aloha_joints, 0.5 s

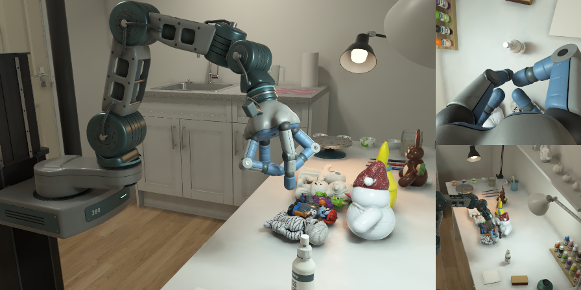R joints -13 7 9 105 26 41 -151, 674 -30 977, 41 -29 -87, -61 61 -50, 2, tips 0 0 158, 21 0 124, 0 21 124, -21 0 124. Torso joints 516. Camera 854 -738 1244, -40 88 -26, 91 41 -2
[-0.236, 0.117, 0.153, 1.824, 0.463, 0.707, -2.642, 0.01, 0.000, 0.000, 0.158, 0.021, 0.000, 0.124, 0.000, 0.021, 0.124, -0.021, 0.000, 0.124, 0.516]

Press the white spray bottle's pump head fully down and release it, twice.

[-0.232, 0.125, 0.161, 1.827, 0.469, 0.686, -2.670, 0.01, 0.000, 0.000, 0.158, 0.021, 0.000, 0.125, 0.000, 0.021, 0.124, -0.021, 0.000, 0.125, 0.515]
